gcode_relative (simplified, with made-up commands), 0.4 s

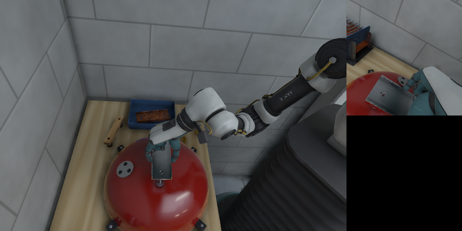R 460 -311 217, 13 16 -98, 85 -53 2, 36, tips 15 10 124, 15 77 125, 6 45 63, -11 43 56, -22 42 51. Base. Camera 677 -31 808, -43 -51 -74, -83 55 11

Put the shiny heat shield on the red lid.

G91 G1 X-0.2 Y-0.4 Z-42.9 A0.0 B0.0 C0.0 S21.1
